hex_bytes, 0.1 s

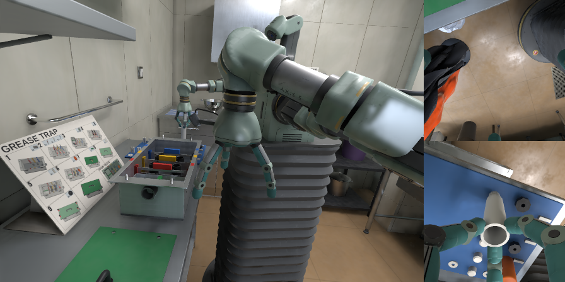R -156 350 1315, 0 100 0, 97 0 -25, 24, tips 0 -19 146, 18 10 146, -17 10 146. L 54 215 390, 0 100 0, -12 0 99, 142, tips 0 82 147, 71 -41 147, -71 -41 147. Base. Camera 492, 2 32 95, 100 -7 0

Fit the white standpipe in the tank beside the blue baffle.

75382775A8007FF836D80800800800800800800800800800800800800800800800000800800800800800800800800800800800800
